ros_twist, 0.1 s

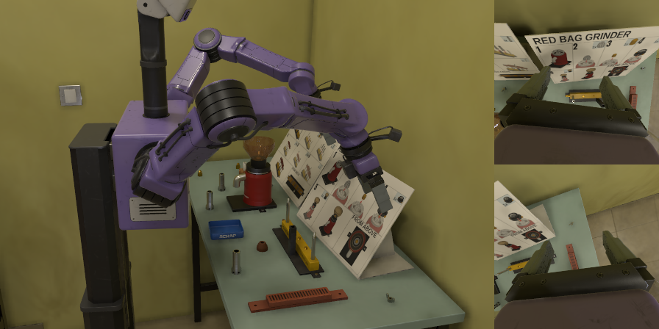R 570 -228 333, 44 1 -90, 3 -100 0, 94. L 569 233 334, 44 -1 -90, -3 -100 0, 94. Base. Camera 159 -1242 814, 10 93 -36, 100 -10 1

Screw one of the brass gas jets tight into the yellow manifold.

right_twist: {linear: {x: 0.000, y: 0.000, z: 0.000}, angular: {x: 0.00, y: 0.00, z: 0.00}}
right_gripper: {position: 0.094}
left_twist: {linear: {x: 0.000, y: 0.000, z: 0.000}, angular: {x: 0.00, y: 0.00, z: 0.00}}
left_gripper: {position: 0.094}
cmd_vel: {linear: {x: 0.141, y: 0.003}, angular: {z: 0.49}}
